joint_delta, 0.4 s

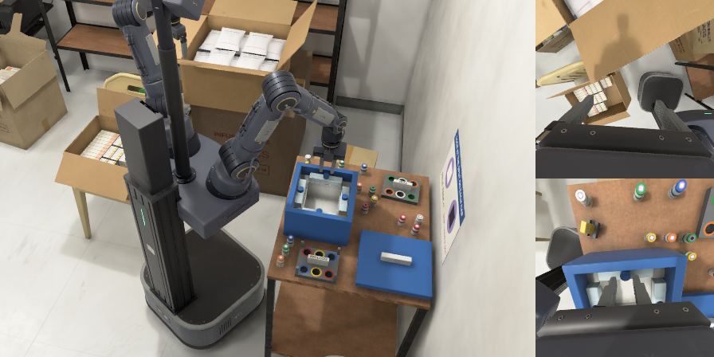R joints 17 9 -7 118 -23 47 -42, 337 -364 157, 0 0 -100, 55 -84 0, 28. L joints 28 -2 -4 98 -18 74 -29, 311 455 292, 0 0 -100, 0 -100 0, 110. Torso joints 512. Base. Camera -754 -1111 1436, 51 48 -72, 71 -71 2

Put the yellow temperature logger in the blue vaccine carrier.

R427493533503496539695497 B500500500
